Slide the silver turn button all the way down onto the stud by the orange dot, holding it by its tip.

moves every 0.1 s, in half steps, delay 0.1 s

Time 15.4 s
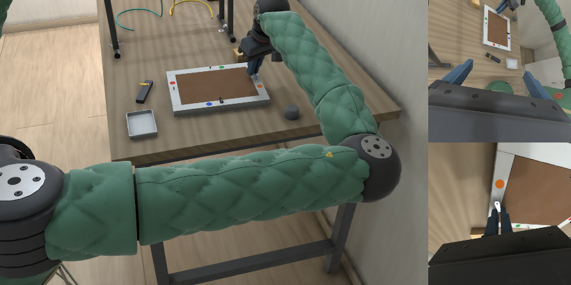C541 R522670518483595525418500443007e560634382 L412614529569566471499461408110e302679541

hold
R498498498
R498498496
hold
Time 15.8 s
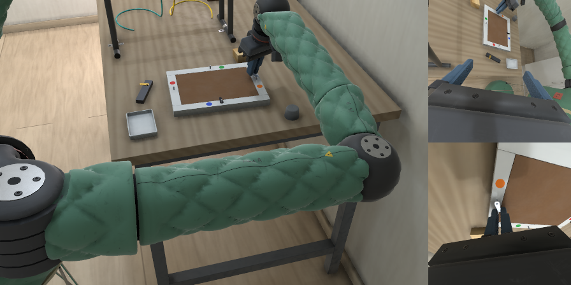C541 R522670519483595525418500443007e560634382 L412614529569566471499461408110e302679541

R502498496
hold
R502500498
R500500498
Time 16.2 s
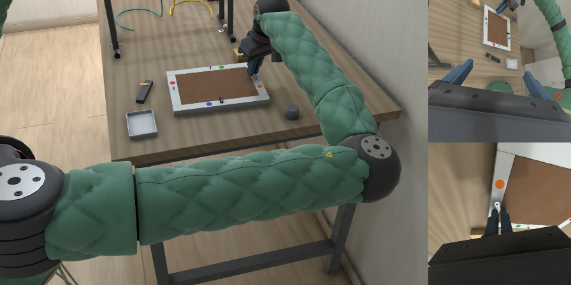C541 R522670518483595525418500443007e560634382 L412614529569566471499461408110e302679541

hold
hold
R500496498506500506500
R500494498514500510500
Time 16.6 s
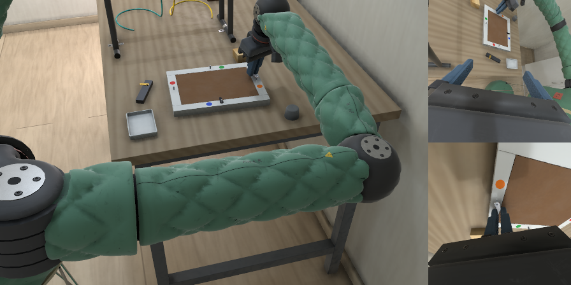C541 R522671519482595525418500443007e560635382 L412614529569566471499461408110e302679541

R500492496516500512500
R498494496514500510500
R500494498510500506500
hold
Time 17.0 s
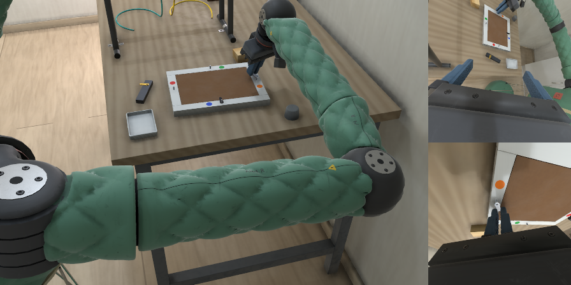C541 R522670518476591535418500443007e561638376 L412614529569566471499461408110e302679541

hold
hold
R500500498
hold
R500500496
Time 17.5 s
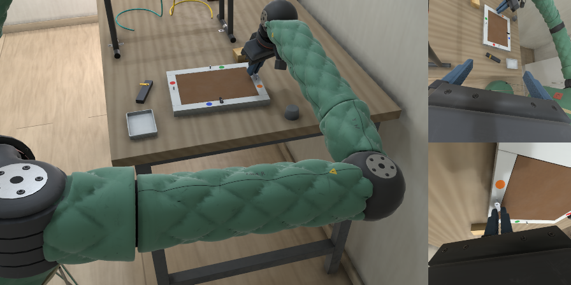C541 R522670519475590536418500443007e561639376 L412614529569566471499461408110e302679541

hold
hold
R498498498
hold
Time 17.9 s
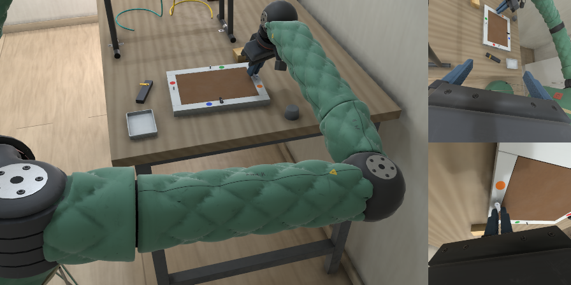C541 R522670519475590536418500443007e561639376 L412614529569566471499461408110e302679541

hold
R500498498502500502500
R500498498504500504500
R500500498506500504500
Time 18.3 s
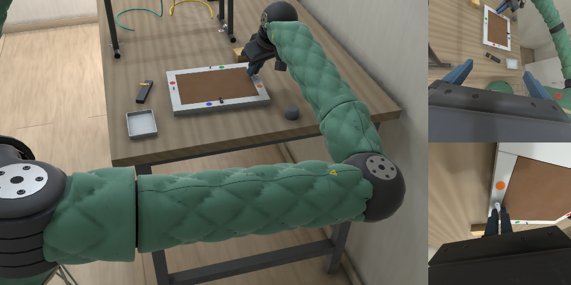C541 R522671519474589537418500443007e561640375 L412614529569566471499461408110e302679541

R500502498
R500504498504500502500
R500504498
R500504498
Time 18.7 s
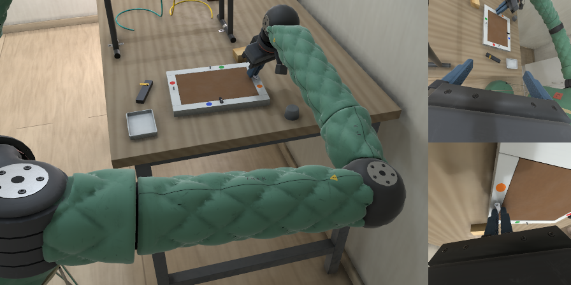C541 R522671519473588539418500443007e561641374 L412614529569566471499461408110e302679541

R500504498500500500500
hold
hold
R500498496500500500513
